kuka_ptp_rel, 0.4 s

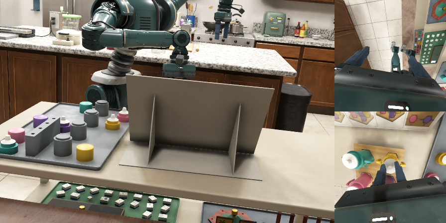R joints 66 64 -68 105 -113 93 87, 468 -367 139, 14 -17 -97, -77 -64 1, 25. L joints -22 127 34 117 123 -80 42, 372 282 310, 0 0 -100, 0 -100 0, 110. Torso joints 450. Base. Camera 1040 -1583 494, -43 85 -29, 88 47 8

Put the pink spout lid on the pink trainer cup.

R: PTP_REL {A1 0.70, A2 5.96, A3 2.45, A4 7.70, A5 4.90, A6 2.29, A7 -3.01}
R: GRIP(35.8)
